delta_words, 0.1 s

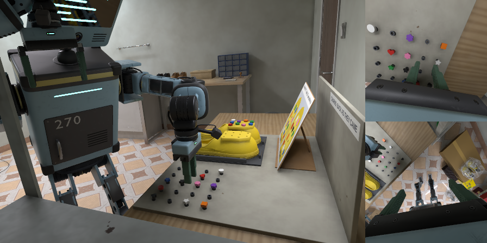R -316 32 608, 0 100 0, -78 0 -62, 110. L -11 353 638, -1 100 -1, -38 -1 -92, 32. Base. Camera 440, -3 28 96, 100 10 0

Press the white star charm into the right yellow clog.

R right 0 L left 16 down 19 near 31 tipaway 0
